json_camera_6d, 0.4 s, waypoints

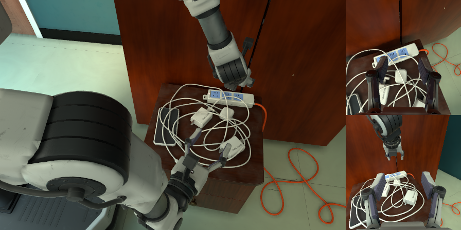R 97 64 634, 55 -66 51, 84 43 -33, 69. L 221 -119 845, 35 0 94, 85 42 -31, 59. Camera 1176, 0 -61 -79
{"right": {"position": [0.097, 0.064, 0.634], "rotation": [0.001, -0.607, -0.794, 0.837, 0.435, -0.331], "gripper": 0.069}, "left": {"position": [0.221, -0.119, 0.845], "rotation": [0.392, -0.908, -0.144, 0.852, 0.418, -0.314], "gripper": 0.059}}

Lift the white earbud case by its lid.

{"right": {"position": [0.097, 0.106, 0.689], "rotation": [0.001, -0.608, -0.794, 0.837, 0.435, -0.332], "gripper": 0.069}, "left": {"position": [0.221, -0.077, 0.899], "rotation": [0.392, -0.909, -0.144, 0.852, 0.417, -0.316], "gripper": 0.059}}
